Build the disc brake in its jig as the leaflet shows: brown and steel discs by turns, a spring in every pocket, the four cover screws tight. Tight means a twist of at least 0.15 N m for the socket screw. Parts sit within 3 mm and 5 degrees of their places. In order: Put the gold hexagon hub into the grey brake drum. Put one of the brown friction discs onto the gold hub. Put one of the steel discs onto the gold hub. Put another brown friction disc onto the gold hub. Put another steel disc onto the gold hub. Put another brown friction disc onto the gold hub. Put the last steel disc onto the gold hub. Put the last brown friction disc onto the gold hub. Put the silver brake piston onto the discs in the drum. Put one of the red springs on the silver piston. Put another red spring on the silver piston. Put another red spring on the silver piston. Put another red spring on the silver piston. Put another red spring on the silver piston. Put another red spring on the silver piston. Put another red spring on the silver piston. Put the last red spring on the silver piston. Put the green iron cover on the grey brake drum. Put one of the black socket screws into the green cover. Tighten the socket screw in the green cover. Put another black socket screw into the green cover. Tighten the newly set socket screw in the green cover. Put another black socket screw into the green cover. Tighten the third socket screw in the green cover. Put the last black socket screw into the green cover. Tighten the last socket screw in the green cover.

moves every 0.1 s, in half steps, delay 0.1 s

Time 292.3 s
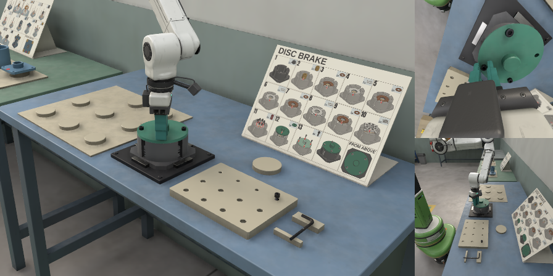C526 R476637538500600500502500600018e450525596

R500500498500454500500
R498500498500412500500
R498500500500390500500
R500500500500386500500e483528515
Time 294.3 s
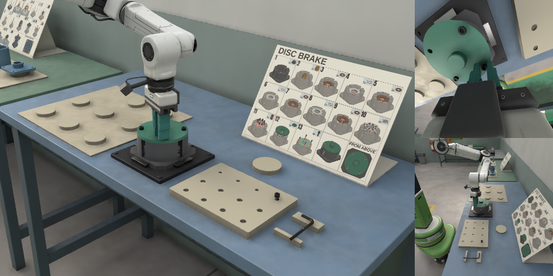C526 R476637538500600500558500419018e429559604

R500500500500386500500
R500500500500386500500e476552486
R498498498500386500500
R500498498500386500500e475554479
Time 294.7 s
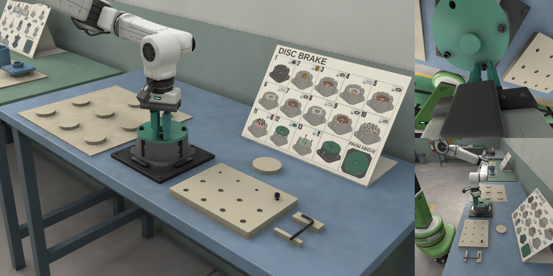C526 R476637538500600500599500489018e423570602

R500500500500386500500
R500500500500394500500e476552475
R498500500500432500500
R500500500
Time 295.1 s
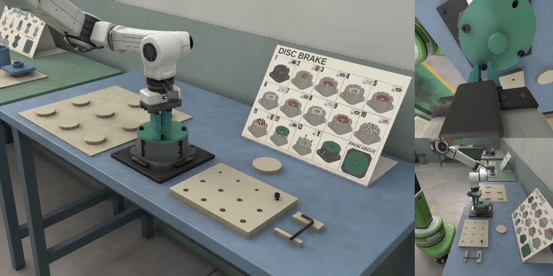C526 R476637538500600499578500562018e417582597

hold
hold
R500498500500500500482
hold
hold
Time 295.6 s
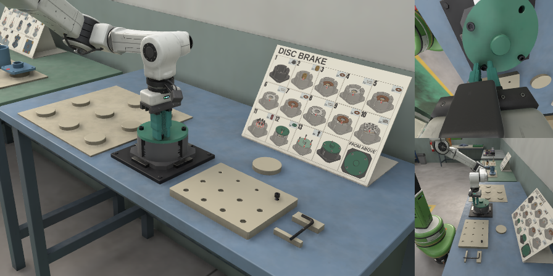C526 R476637538500600500575500566018e416584596

hold
hold
hold
R500500500500526500500
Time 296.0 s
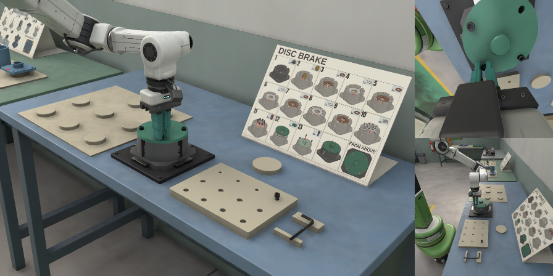C526 R476637538500600500575500566012e416584596

R500500500500570500500e519462518
R500500500502602500500
R498500500500612500500e531440522
R498500500500614500500
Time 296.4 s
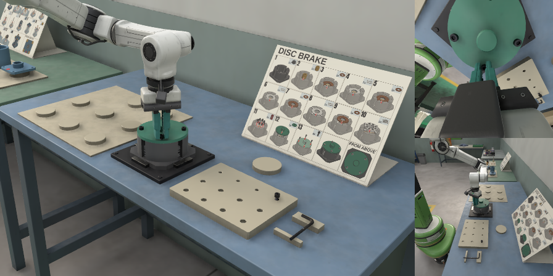C526 R476637538500600500598500517012e420577599

R498500500500614500500
R498500500500614500500e530446511
R498500500502614500500
R498500500502614500500e531446507
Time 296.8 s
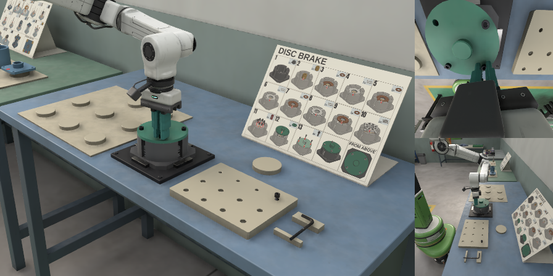C526 R476637538500600499579500439012e425565603

R498500500500614500500
R498500500500614500500e528452501
R498500500500614500500
R498500500500614500500e527456497
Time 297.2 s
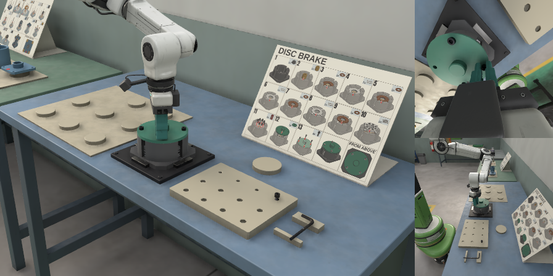C526 R476637538500600500507500400012e431555604

R500500500502614500500
R500500500502614500500e527458495
R500500500500614500500
R500500500500614500500e526460490
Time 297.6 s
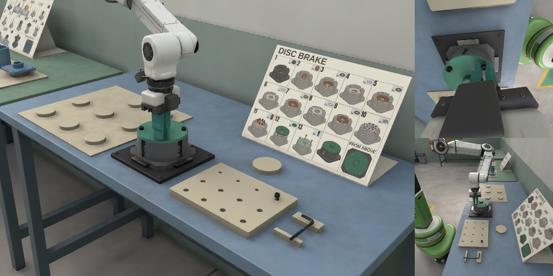C526 R476637538500600500431500428012e437546603

R500500500500614500500
R500500500500614500500e524464488
R500500500500614498500
R500500500500614498500e520466489
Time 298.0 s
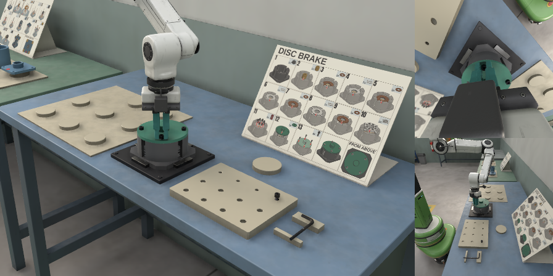C526 R476637538500600500400500503012e442538601

R500500500500614500500
R500500500500614500500e523472486
R500500500500614498500
R500500500500614500500e521472483
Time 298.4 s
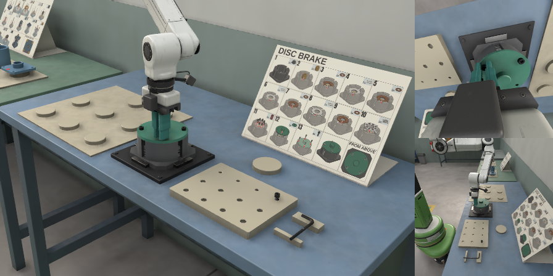C526 R476637538500600500436500576012e446531599

R500500500500614500500
R500500500500590500500
R500500500500544500500
R500500500500512500500
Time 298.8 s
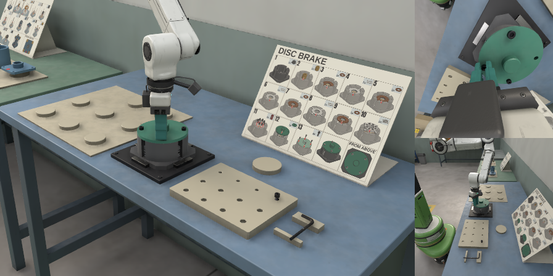C526 R476637538500600500500500600012e449526596

hold
hold
R500500498500500500515
R500500498500500500506
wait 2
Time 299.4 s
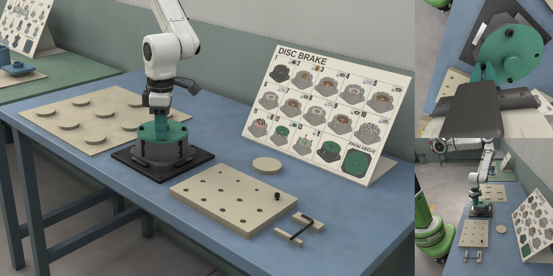C526 R476637538500600500502500600012e449526596

hold
hold
hold
hold
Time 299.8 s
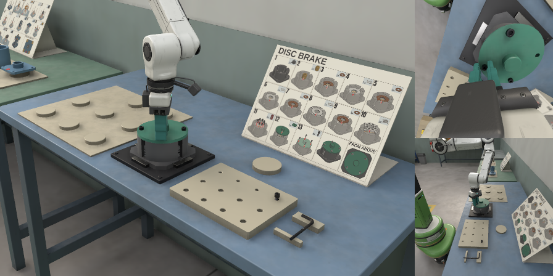C526 R476637538500600500502500600018e449526596

R500500500500474500500e497498504
R500500500500430500500
R500500500500398500500
R500500500500388500500e483526513
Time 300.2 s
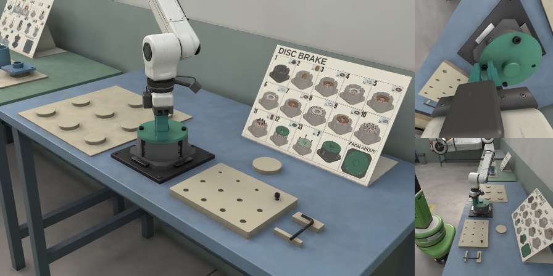C526 R476637538500600500470500595018e449527597

R500498500500386500500
R500498500502386500500e483524513
R500500500500386500500
R500500500500386500500e482530509
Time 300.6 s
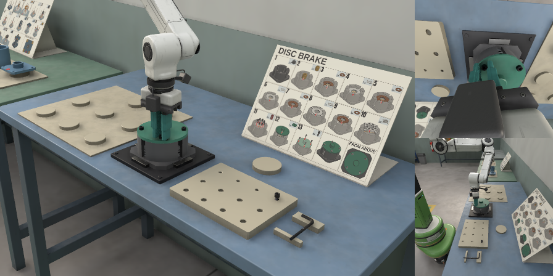C526 R476637538500600500409500542018e445533600

R500500500500386500500
R500500500502386500500
R498500500500386500500e481534507
R498500500500386500500
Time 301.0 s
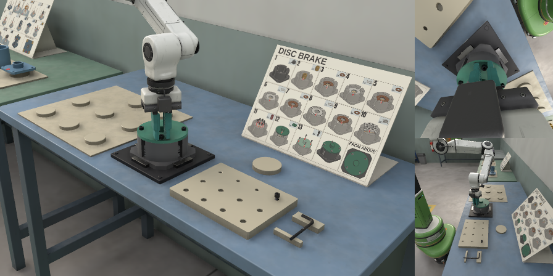C526 R476637538500600500408500460018e440540602

R500500500500386500500
R500498500500386500500e479536504
R500498500500386500500
R498500500500386500500
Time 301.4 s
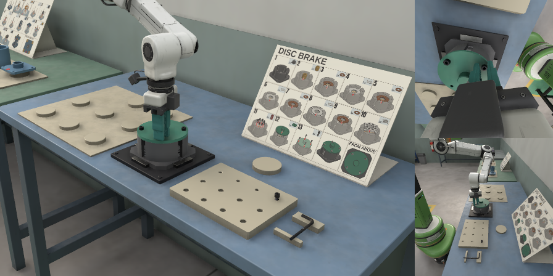C526 R476637538500600500468500405018e435548604

R498500500500386500500e476544500
R498500500500386500500
R500500500500386500500
R500500500500386500500e475548494
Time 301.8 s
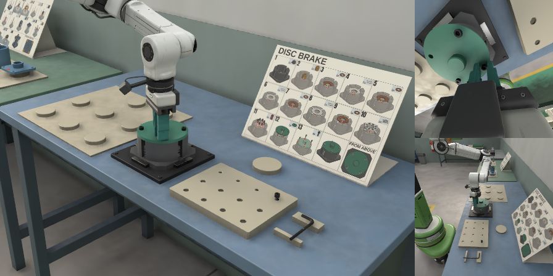C526 R476637538500600500549500413018e430557604

R500500498500386500500
R500500498500386500500e476550488
R500500500500386500500
R500498500500386500500e474552483
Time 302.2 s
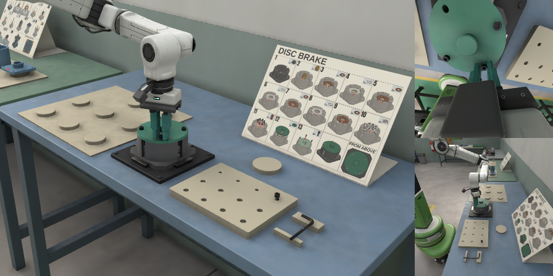C526 R476637538500600500598500479018e424568602

R500498500500386500500
R500500500500386500500e474556475
R498500498500412500500
R500500500500456500500
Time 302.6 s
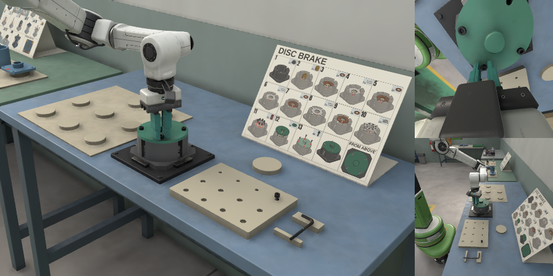C526 R476637538500600499582500557018e418580598

R500500500
hold
hold
R500500500502500500482
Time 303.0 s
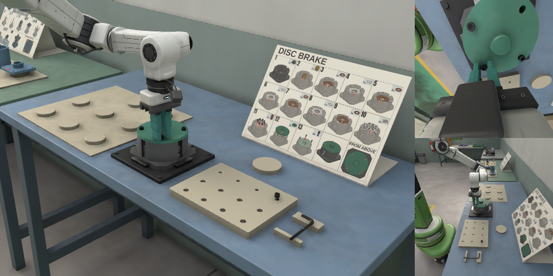C526 R476637538500600500576500566018e416583596

hold
hold
hold
hold
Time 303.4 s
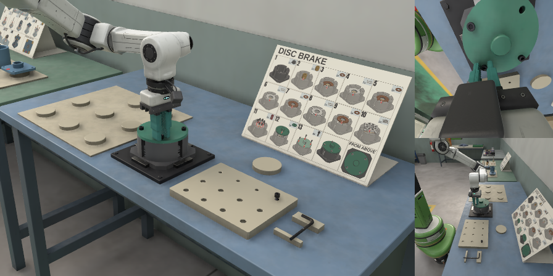C526 R476637538500600500575500566014e417583596

hold
R500498498498526500500
R500498498498570500500e517460519
R500498498500602500500
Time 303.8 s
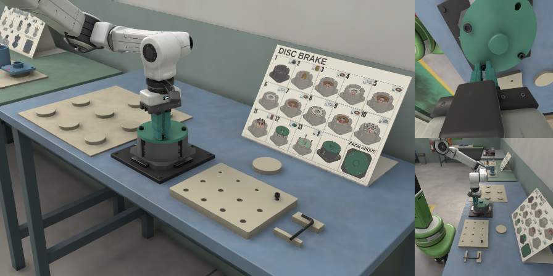C526 R476637538500600500584500555012e417582597

R500498500500612500500e530440524
R498498500500614500500
R498498500500614500500e530444515
R498498500502614500500
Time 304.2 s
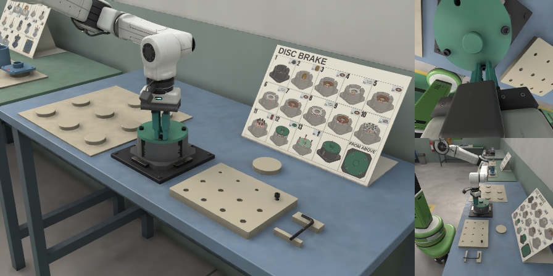C526 R476637538500600500597499476012e423571601

R498498500502614500500e531446509
R498498500500614500500
R498498500500614502500e530448503
R498498500502614502500
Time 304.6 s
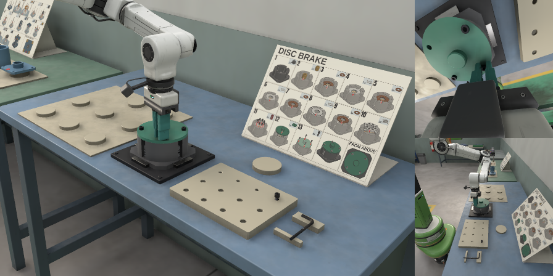C526 R476638538501600499547499412012e428560604

R498498500502614500500e529452499
R498498500500614500500
R498498500500614500500e527456495
R498498500502614500500
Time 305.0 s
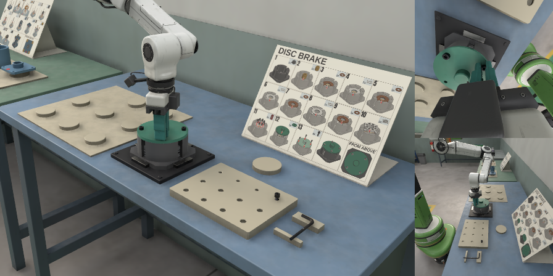C526 R476638538500600499466500406012e434550604

R500498500502614500500e525458494
R500498500500614500500
R500498500500614500500e524458492
R500498500500614500500
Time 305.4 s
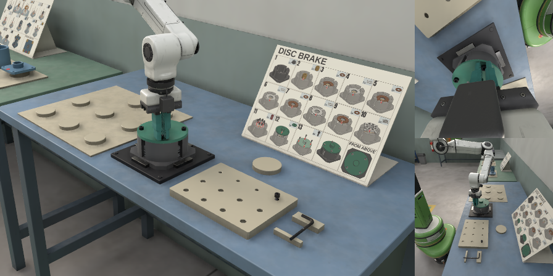C526 R476638538500600499407500462012e439542602

R500498500500614500500
R500498500500614500500e522464488
R500498500500614498500
R500498500500614498500
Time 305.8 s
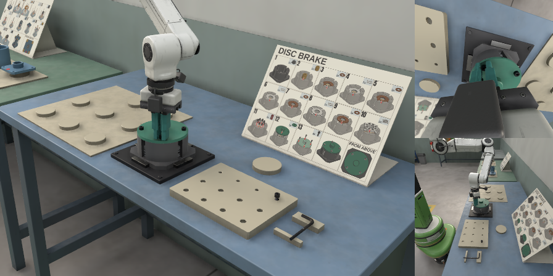C526 R476638538499600500410500544012e444534600

R500498500500614500500e519470487
R500498500500614500500
R500498500500614500500e522472481
R500498500500590500500
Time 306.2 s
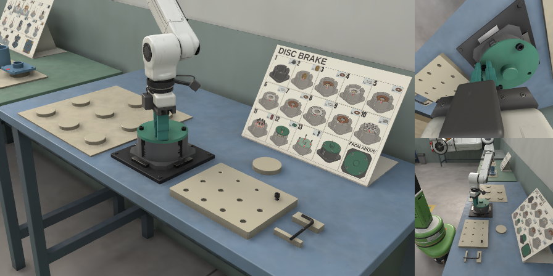C526 R476638538500600500472500596012e448528597

R500498500500546500500
hold
hold
hold
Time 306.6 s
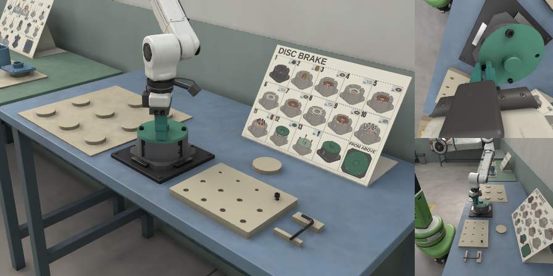C526 R476638538500600500502500600012e450526596

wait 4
R500496500500500500514
R500496500500500500506
hold
hold
R500498500
hold
